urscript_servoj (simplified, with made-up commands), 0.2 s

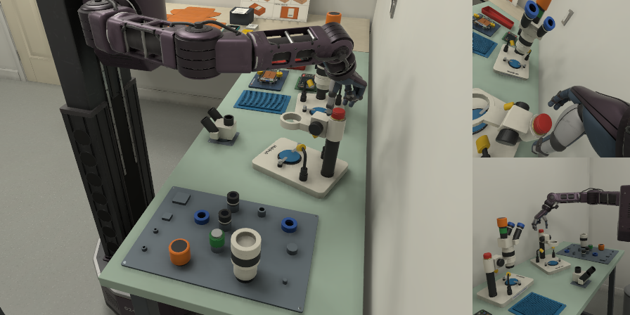R joints 92 28 -92 62 109 -58 -29, 625 -74 224, -3 -1 -100, 52 85 -3, 63, tips 13 1 105, 20 75 105, 5 78 105, -8 34 55, -18 32 50. Torso joints 690. Base. Camera 619 -914 651, -23 78 -59, 96 29 0
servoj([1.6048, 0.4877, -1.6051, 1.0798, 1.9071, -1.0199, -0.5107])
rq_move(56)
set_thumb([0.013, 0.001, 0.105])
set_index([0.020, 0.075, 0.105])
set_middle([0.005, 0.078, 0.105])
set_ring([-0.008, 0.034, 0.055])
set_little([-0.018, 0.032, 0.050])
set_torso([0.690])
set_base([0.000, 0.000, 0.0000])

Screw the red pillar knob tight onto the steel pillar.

servoj([1.5916, 0.5007, -1.6041, 1.1025, 1.8942, -0.9913, -0.5091])
rq_move(110)
set_thumb([0.013, 0.011, 0.105])
set_index([0.020, 0.071, 0.105])
set_middle([0.005, 0.067, 0.105])
set_base([0.000, 0.000, 0.0002])
